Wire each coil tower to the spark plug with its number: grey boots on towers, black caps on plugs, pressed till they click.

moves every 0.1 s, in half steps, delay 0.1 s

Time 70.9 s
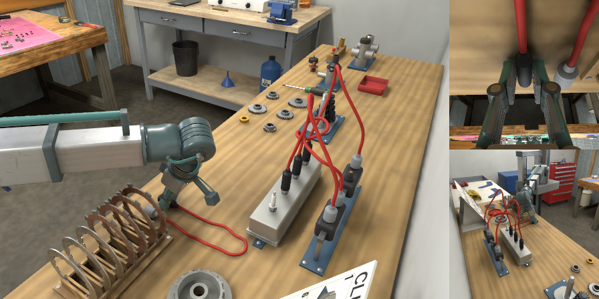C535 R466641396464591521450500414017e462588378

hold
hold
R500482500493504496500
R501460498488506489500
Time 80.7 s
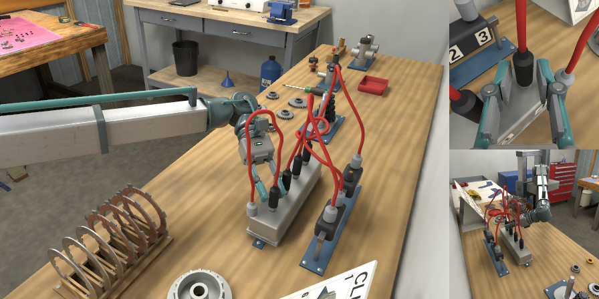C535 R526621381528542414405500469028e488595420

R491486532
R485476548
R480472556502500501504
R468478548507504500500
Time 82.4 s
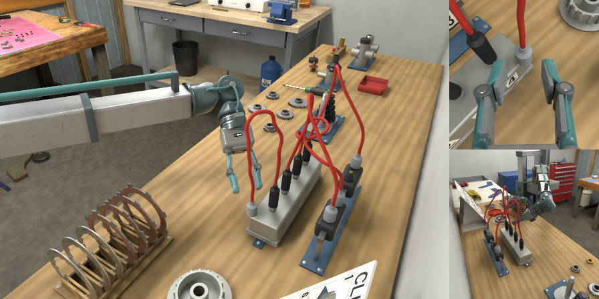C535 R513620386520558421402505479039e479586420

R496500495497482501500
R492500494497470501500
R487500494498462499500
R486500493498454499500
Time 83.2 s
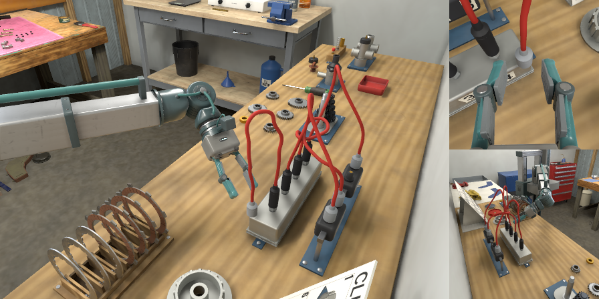C535 R510620384549556433418504443039e459587410

R486500493498454499500
R487500494498462499500
R491502496498472499500
R494502498500482500500
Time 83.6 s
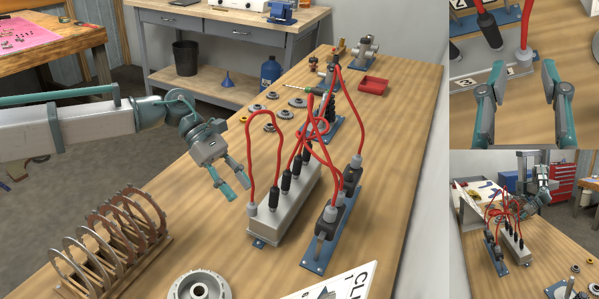C535 R508620383562555444432503427039e451587404

hold
hold
hold
hold
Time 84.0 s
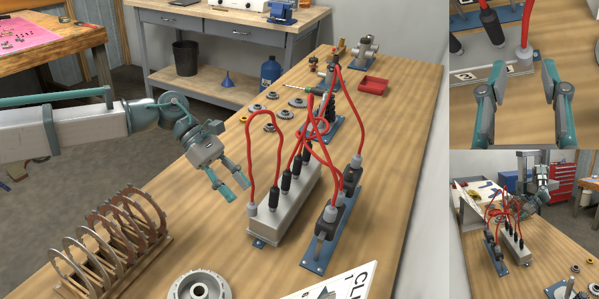C535 R507620383565555448436503423039e448587401

R511508491
R522518481
R532526473
R535530473
R530524477
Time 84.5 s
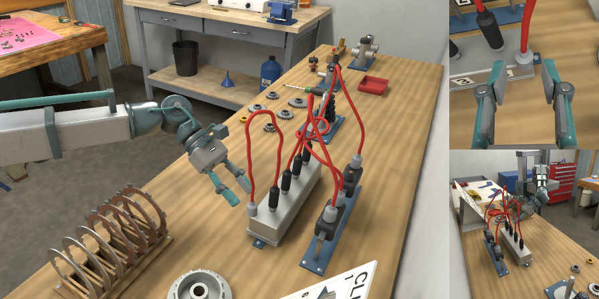C535 R510623380565555448436503423039e451590399

R522518481
hold
R506506494
hold
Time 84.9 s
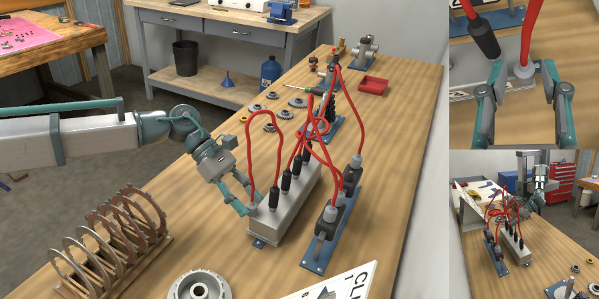C535 R514625377565555448436503423039e454592397

R500502500500502500461
hold
hold
R500500500
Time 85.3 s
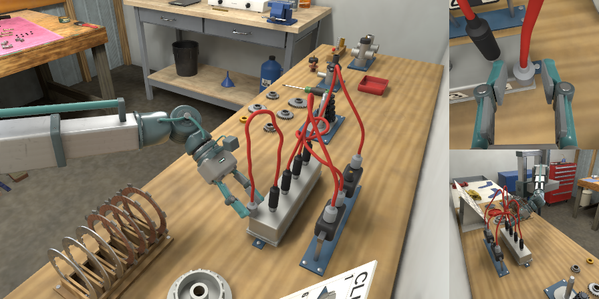C535 R514626377565555447435503424039e454592397

hold
hold
hold
hold
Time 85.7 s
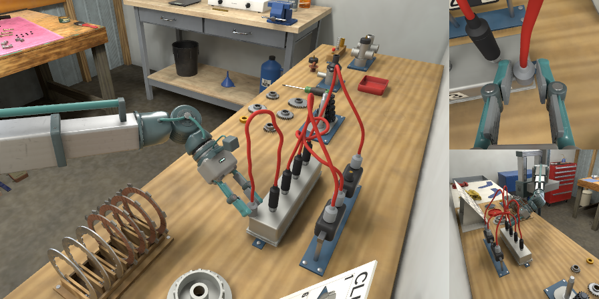C535 R514626377564555447435503424023e454592397

hold
hold
hold
hold
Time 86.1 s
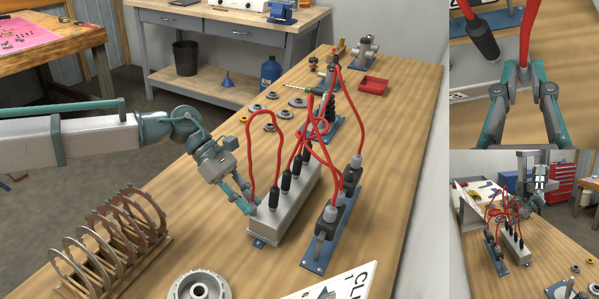C535 R514626377564555447435503424015e454592397

R491480506499498502500
R484458516
R488434540
R502426566499498502500
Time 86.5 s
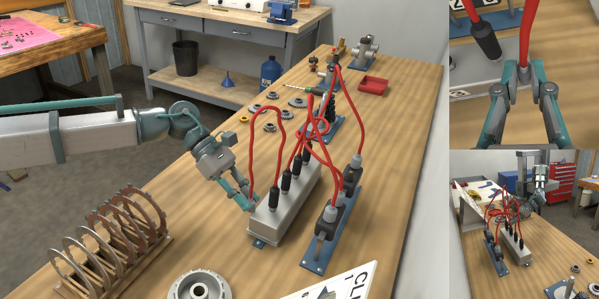C535 R512621379565556448436502423014e453588399

R530436592
R552452609
R567464619499500502500
R575470622501500503500
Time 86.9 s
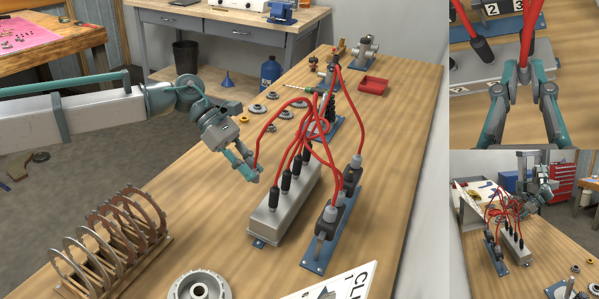C535 R517613392564556448436502423014e457581408

R577470623501498503500
R578472617
R592474597499498502500
R605476565499498502500
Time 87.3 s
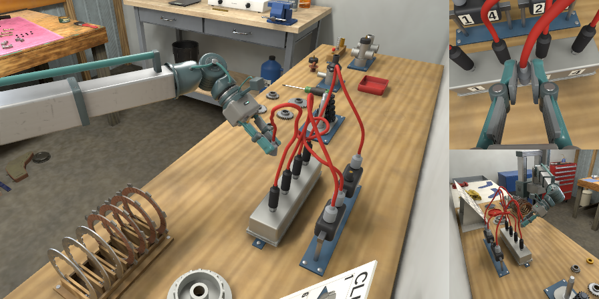C535 R529608411564557448436501423014e469576426

R617482515
R620490467
R618498432
R615502413
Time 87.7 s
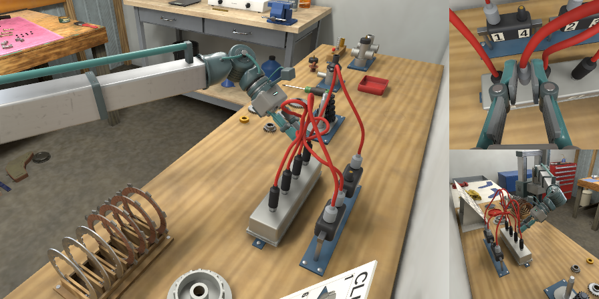C535 R547605414564557448437500423014e487573433

R609504412
R603506415
R585510430
R564512447
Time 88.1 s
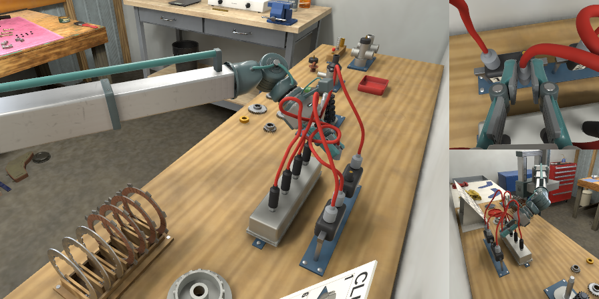C535 R566606399564557448437500422014e507574419

R537510469
hold
hold
hold
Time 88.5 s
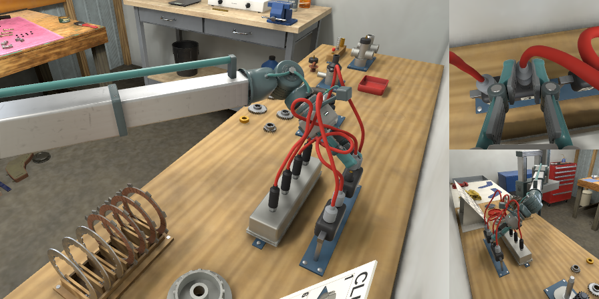C535 R570607395564557448437500422018e511575416

hold
hold
R501510498501498503500
R501520498
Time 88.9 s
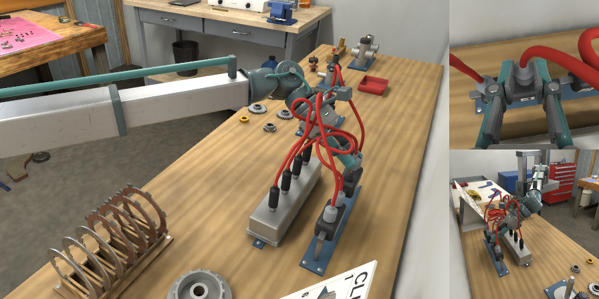C535 R571608395564557448437500422021e511575415

R503528499
R502532501
R502534501
R500534500
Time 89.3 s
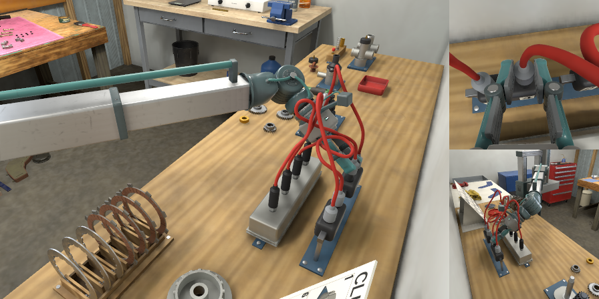C535 R571611395563558449437499422022e512578415

R500532500
R500534500
R500534500
R500538500
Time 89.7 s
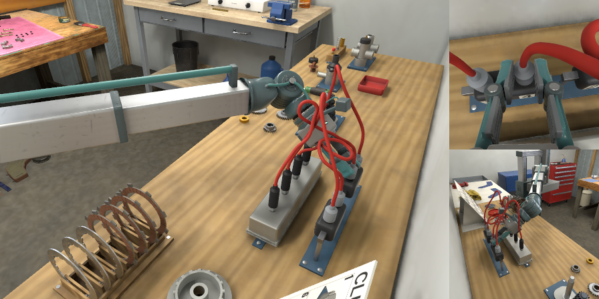C535 R571614395564558449438499422022e512581415

hold
R500530500
hold
hold
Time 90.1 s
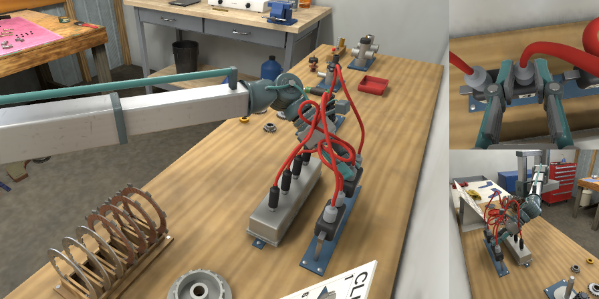C535 R571615395564558449438500422022e512582415

hold
R500512500
R500500500
R500496500
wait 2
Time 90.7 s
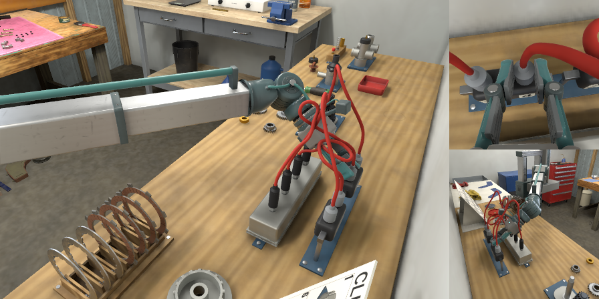C535 R571615395563559449438499422022e512581415

hold
hold
R500498500
R500500500499500497511
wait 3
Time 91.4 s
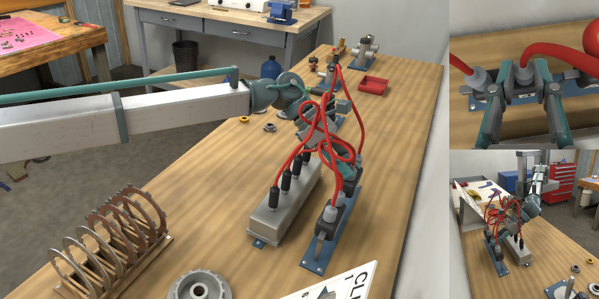C535 R571615395563559449438499422022e512581415

hold
hold
R499504502
R488492511
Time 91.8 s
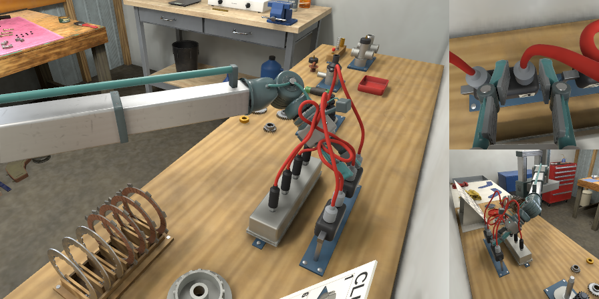C535 R571614395563559449438499422033e512581415

R472478524
R452466540
R436458553
R422458563
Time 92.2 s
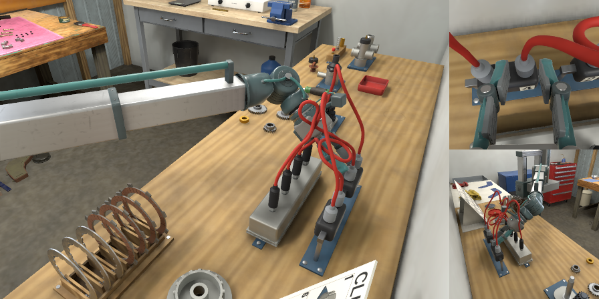C535 R567611398563559449438499422033e508578418

R412458571
R404460575
R402462579498502499503
R399462579
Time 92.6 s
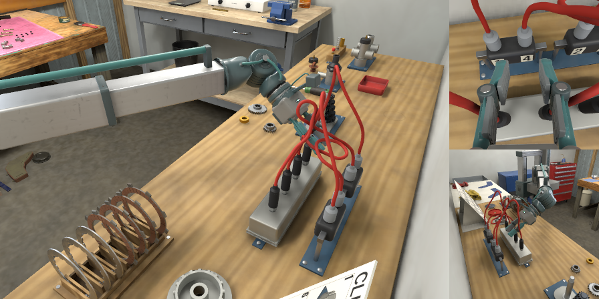C535 R554605409563558449438500422033e496572427

R398460581500502500512
R398456581
R404456580500500500508
R418464568
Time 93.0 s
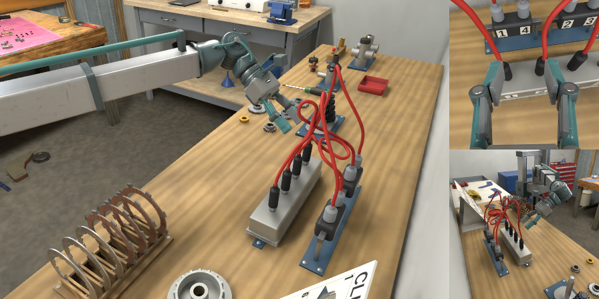C535 R536597423563558449437500422047e477565440

R437472552
R463484531
hold
hold
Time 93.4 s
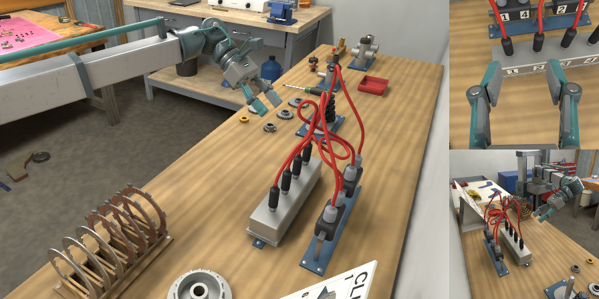C535 R526593431563558449437499422049e470562446

hold
hold
hold
hold
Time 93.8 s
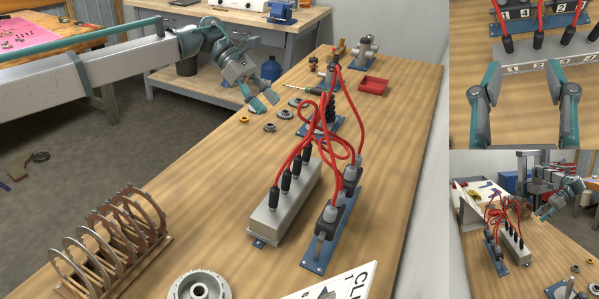C535 R526593431563558448437499422050e470562446

hold
hold
hold
hold
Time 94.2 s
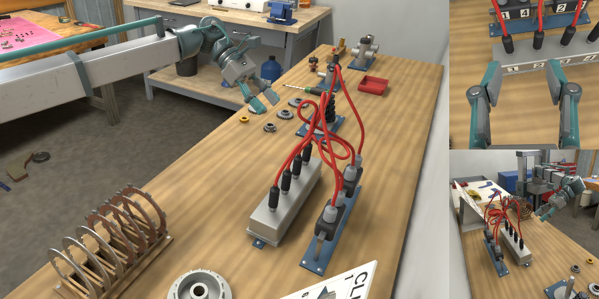C535 R526593431563558448437499422049e470562446

done
